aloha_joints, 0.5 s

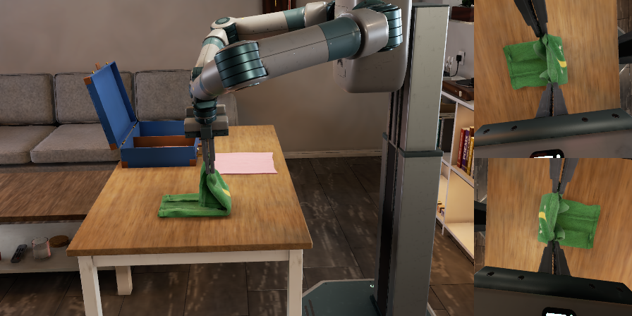R joints 84 22 -108 101 83 -64 -10, 547 -27 157, -4 14 -99, 100 0 -4, 4. L joints 83 33 -107 108 81 -65 -14, 540 109 158, -3 -14 -99, -100 0 3, 4. Torso joints 807. Base. Camera 472 1636 701, -1 -95 -32, -100 2 -2
[1.445, 0.580, -1.864, 1.876, 1.417, -1.133, -0.247, 0.03, 1.460, 0.387, -1.880, 1.768, 1.455, -1.118, -0.170, 0.03, 0.807, 0.000, 0.000, 0.000]

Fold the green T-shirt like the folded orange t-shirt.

[1.429, 0.533, -1.835, 1.695, 1.510, -1.146, -0.401, 0.00, 1.437, 0.354, -1.849, 1.584, 1.552, -1.141, -0.342, 0.00, 0.807, 0.000, 0.000, 0.000]
